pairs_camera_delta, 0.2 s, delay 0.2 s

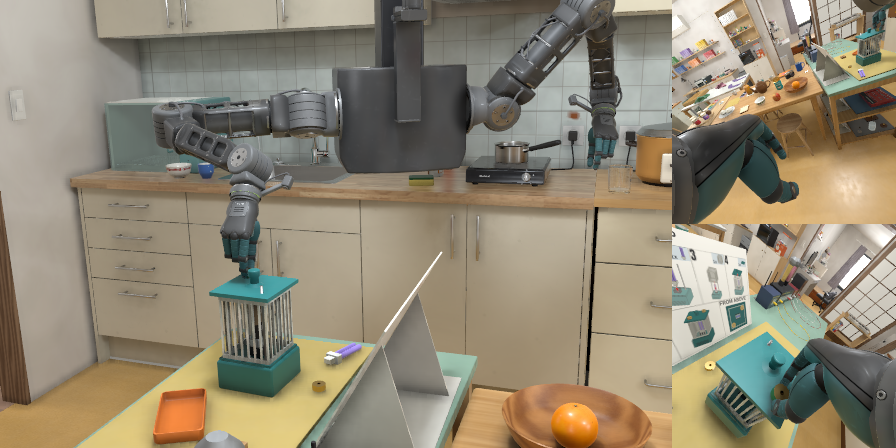R -180 91 1419, 3 97 24, -19 24 -95, 11, tips 16 28 124, 15 63 125, 7 45 63, -10 43 56. L 712 -168 1945, -14 96 24, 6 -23 97, 23, tips 15 -20 124, 15 -73 125, 7 -43 74, -10 -40 66. Base. Camera 644, -3 -97 -23

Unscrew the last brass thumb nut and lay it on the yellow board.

R: position x=+1 y=-10 z=-2 rotation rx=+0.3 ry=+9.8 rz=+2.3 grip=+7 thumb thumb_x=+1 thumb_y=-5 thumb_z=+0 index index_x=+0 index_y=+6 index_z=+0 middle middle_x=+0 middle_y=+0 middle_z=+0 ring ring_x=+0 ring_y=-1 ring_z=+0 | L: position x=+0 y=+0 z=+0 grip=+1 thumb thumb_x=+0 thumb_y=+0 thumb_z=+0 index index_x=+0 index_y=+0 index_z=-1 middle middle_x=+0 middle_y=+0 middle_z=+0 ring ring_x=-1 ring_y=+0 ring_z=+0 | base forward=+0 left=+0 turn_left=+0.0
